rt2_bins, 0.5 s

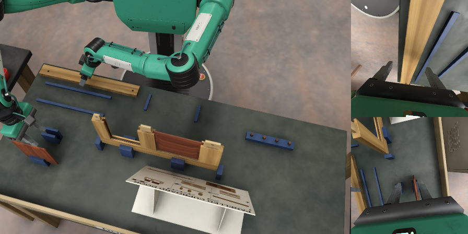R 696 -319 237, 4 26 -97, 99 -15 0, 45. L 318 -285 58, -7 -42 -91, 99 -16 0, 92. Base. Camera 1111 188 1244, -47 -6 -88, -11 99 -1

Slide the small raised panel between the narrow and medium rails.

0 132 86 76 128 128 128 150 128 128 128 128 128 128 41 128 128 128
